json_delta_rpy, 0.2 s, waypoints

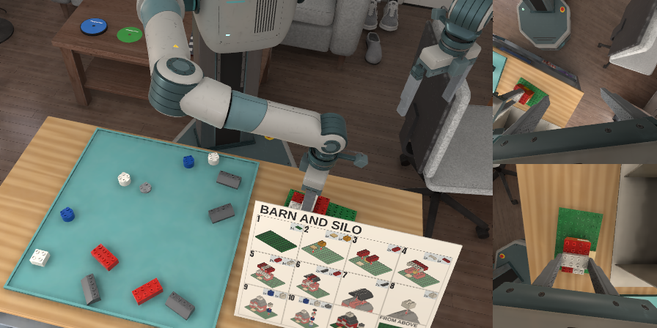R 631 36 74, 0 0 -100, 81 -59 0, 63. L 549 330 288, 0 0 -100, -15 99 0, 128. Base. Camera 1213 -349 1064, -58 20 -79, 26 96 6

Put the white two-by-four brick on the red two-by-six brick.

{"right": {"position": {"x": 0.4, "y": 0.4, "z": -10.2}, "rotation": {"roll": -0.1, "pitch": 0.1, "yaw": 0.6}, "grip": 0.41}, "left": {"position": {"x": -0.1, "y": 0.3, "z": -0.1}, "rotation": {"roll": 0.0, "pitch": 0.1, "yaw": -0.3}}, "base": {"forward": -0.3, "left": 0.2, "turn_left": 0.0}}
